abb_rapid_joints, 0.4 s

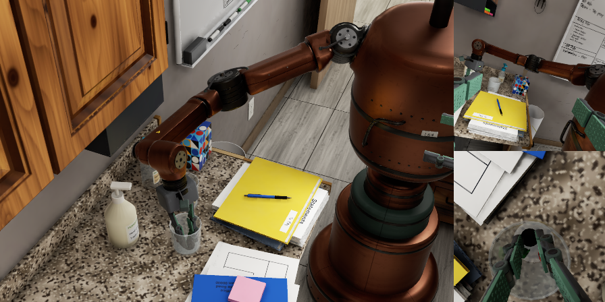R joints 54 59 -31 49 -102 89 -66, 682 -477 38, 6 19 -98, 85 -52 -5, 23. L joints 37 32 2 112 -64 79 -35, 443 63 397, -12 -99 -7, -99 11 8, 138. Torso joints 314. Camera 1582 31 1192, -71 -31 -63, -41 91 1
T_ROB_R: MoveAbsJ [53.9,59.3,-30.8,48.9,-101.8,88.7,-65.5], vmax, fine, tool0;
T_ROB_R: g_MoveTo 22.7;
T_ROB_L: MoveAbsJ [37.4,31.8,2.1,112.0,-63.7,79.3,-35.3], vmax, fine, tool0;
T_ROB_L: g_MoveTo 138.0;
Set_torso [314.3];

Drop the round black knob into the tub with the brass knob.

T_ROB_R: MoveAbsJ [53.7,59.4,-30.9,49.4,-102.0,88.3,-65.2], vmax, fine, tool0;
T_ROB_R: g_MoveTo 0.0;
